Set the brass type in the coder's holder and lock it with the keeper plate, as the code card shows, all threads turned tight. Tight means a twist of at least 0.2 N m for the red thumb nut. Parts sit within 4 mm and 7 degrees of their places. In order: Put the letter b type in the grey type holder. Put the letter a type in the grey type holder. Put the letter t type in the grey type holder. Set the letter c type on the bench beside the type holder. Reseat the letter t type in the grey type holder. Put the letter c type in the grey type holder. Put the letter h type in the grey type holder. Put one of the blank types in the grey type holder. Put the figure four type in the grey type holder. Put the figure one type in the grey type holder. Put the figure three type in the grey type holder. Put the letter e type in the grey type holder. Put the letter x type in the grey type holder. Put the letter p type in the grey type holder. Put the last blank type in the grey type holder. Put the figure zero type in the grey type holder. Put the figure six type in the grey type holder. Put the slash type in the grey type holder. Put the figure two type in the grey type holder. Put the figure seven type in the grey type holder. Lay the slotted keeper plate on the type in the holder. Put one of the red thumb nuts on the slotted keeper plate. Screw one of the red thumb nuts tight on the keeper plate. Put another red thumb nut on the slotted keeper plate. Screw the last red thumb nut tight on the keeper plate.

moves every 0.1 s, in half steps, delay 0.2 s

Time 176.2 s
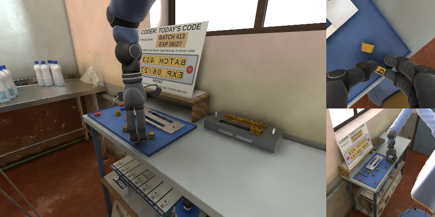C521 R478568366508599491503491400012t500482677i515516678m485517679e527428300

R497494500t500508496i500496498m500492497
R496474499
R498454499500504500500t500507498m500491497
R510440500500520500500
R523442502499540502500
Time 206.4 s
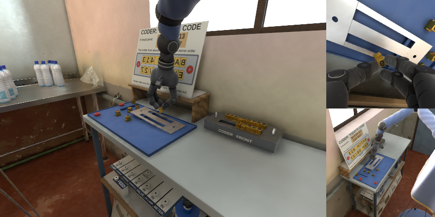C521 R497559413487594530407478528004t500486675i515516678m485509675e531442286

R585496411497462500500e495496429
R581500413497464500500e494494441
R573504420498468499500e493496458
R563510434498472499500e496496472
R539528459498480499500e501506496
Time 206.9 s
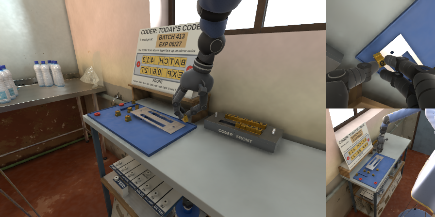C521 R520559389477594524403478494004t500486675i515516678m485509675e530440265

R519544481498488499500
R504542495498494499500
R498530499
R497512500
hold
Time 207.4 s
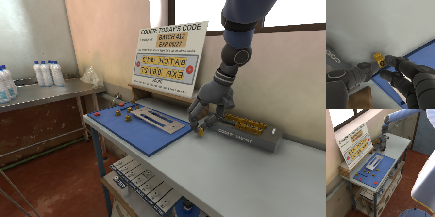C521 R530566378473594520405477478004t500486675i515516678m485509675e530442262

hold
Rt500502499i500496498
Rt500501500i500499500
Rt500498500i500502500m500502500
Rt500497500i500503500m500503500
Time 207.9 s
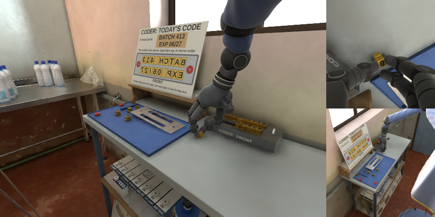C521 R530569378473594520405478478004t500486675i515516678m485509675e530443262

Ri500502500
hold
R497486500
R497462500498504499500
R496444499494518495500
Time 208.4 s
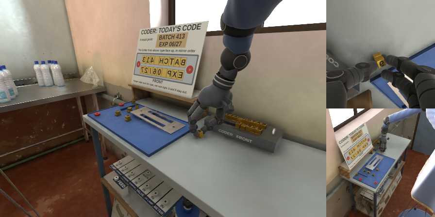C521 R530569378473594520405478478010t500483675i515519678m485512675e530443262

R494436498486538492500m500503501e493466500
R492450494479556492500t500498501i500501500m500505502e495468511
R488474489473566493500t500497501m500506502e500480524
R489502487471568496500m500505502e505496541
R495522494472568502500t500498501e508506553
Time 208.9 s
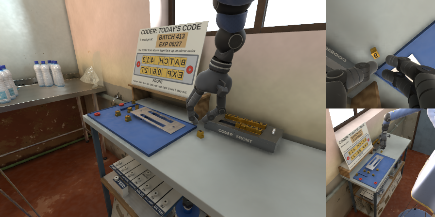C521 R530557378483597517402482505012t500482675i515519678m485514676e529436261

R498530499476558502500
R497528500482542501500t500499501m500501500
R496518502489524502500m500501500
R496506499494510501500
hold
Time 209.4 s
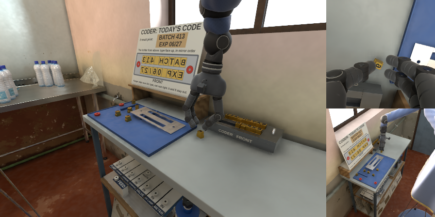C521 R529563376488599502420489558018t500479677i515520678m485519678e530437272

R497496500500500500500
hold
R499504502500494500500
R502516504500484500500
R504522505501482498500
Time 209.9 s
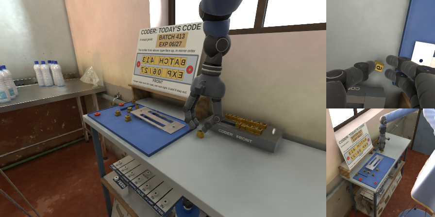C521 R529564375488599500423490562018t500479677i515520678m485519678e531438274

R502520504
R498516499
R497510498
R498506499t500506500i500495500m500495500
hold
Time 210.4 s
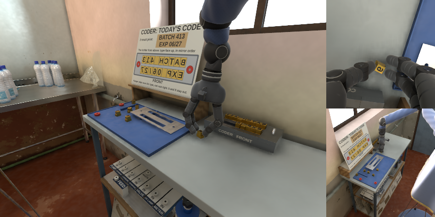C521 R530569376488599500417490555018t500479677i515520678m485519678e531440276

R497498500i500495500m500495500
Rt500502499i500499499m500499499
Rt500504497i500498498m500496497
Rt500508496i500496498m500494497
R497484500e498492506
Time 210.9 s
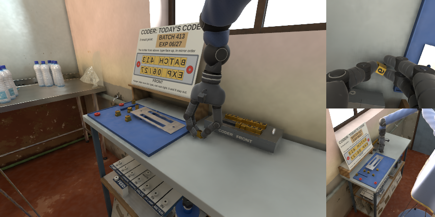C521 R530570376488599500417490555011t500483677i515515678m485517679e531441276

R497462500m500492498e496478499
R502442501500510500500
R510432503504530501500i500499500
R529436504508550499500m500491497
R553448509510564497500
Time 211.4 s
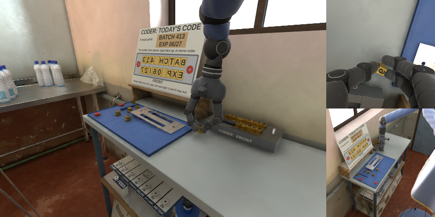C521 R530566376488599500417490555007t500485676i515511676m485518678e530437275

R568466512511572495500e498512459
R570484516512578494500e499516467
R565494513511578491500e501524471
R558496512510578490500e503526482
R547502510508574489500e504522495
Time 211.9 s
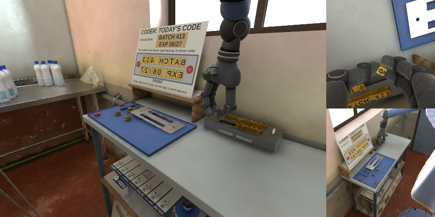C521 R545553379496599514463486592007t500485676i515510676m485518678e530438264

R536512509507566488500e504518508
R521520508504548491500e505518511
R506526505502526494500e505520511
R499522502501510496500e504516505
hold
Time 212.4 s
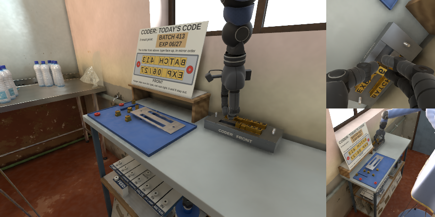C521 R557556382514598517521480596007t500485676i515510676m485518678e530442264

R497498500
hold
hold
R502500494503502502500
R505502489505504504500
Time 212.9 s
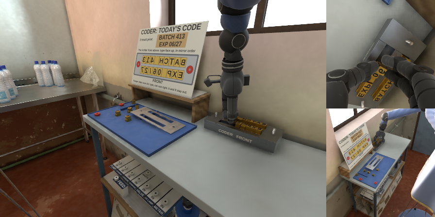C521 R558559382516597517525480595007t500485676i515510676m485518678e531444264

R504504491
R498504496
R496504499t500506498m500490496
R496500499
R497500500495500504500
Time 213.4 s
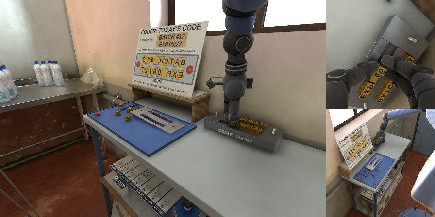C521 R559561380515597519527478594007t500485676i515510676m485518678e531446262

R500502500491500509500
R500504503489502512500
R503504502489504512500
R502502504490504510500
R502502501491502509500
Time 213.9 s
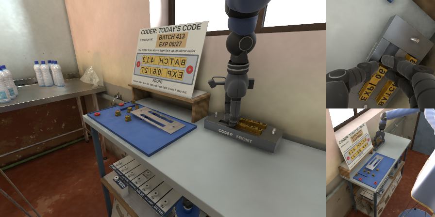C521 R559562380510599514528484595006t500485676i515510676m485518678e531445266

R500500500494502505500
hold
hold
R498500499t500503499i500499500m500491497
Rt500501500i500499500m500497499
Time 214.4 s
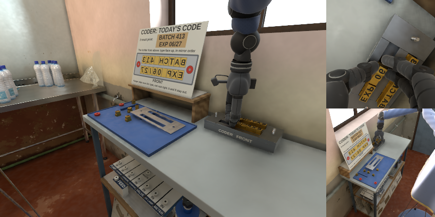C521 R560562381503600507531492595006t500486676i515510676m485518678e532445273

Rt500499500i500501500m500501500
Rt500498500i500503500m500502500
Rt500496500i500505500m500502500
hold
R497498500i500502500
Rt500496501
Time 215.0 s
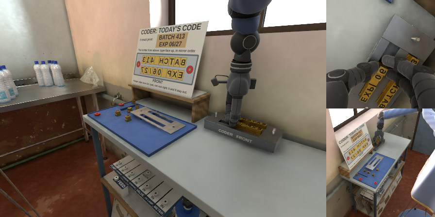C521 R560562381503600507531492595008t500486675i515511676m485521678e532445273

R497494500t500495502
R496476499
R486456495e495478489
R449458482i500502500e494480474
R407474475i500504501m500498500e495492459
R383488491500496500500i500504502e497496480
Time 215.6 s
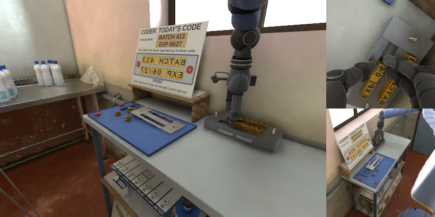C521 R559558380504600507531492595015t500480676i515514676m485521678e531442272

R374494517499490502500t500499500i500504502
R373498539499486504500
R375498550501486506500e504502545
R376498555501484506500e504498560
R377498557502484504500e502498568
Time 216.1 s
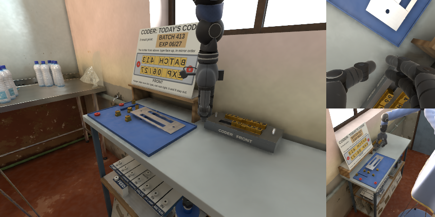C521 R530555381503600508526492596018t500479676i515519678m485520678e531440270

R379498558501482506500e501502573
R379498561501482506500e500504579
R381498562501482506500e496502584
R381498562501482506500e493502589
R381498562501482506500e489506593
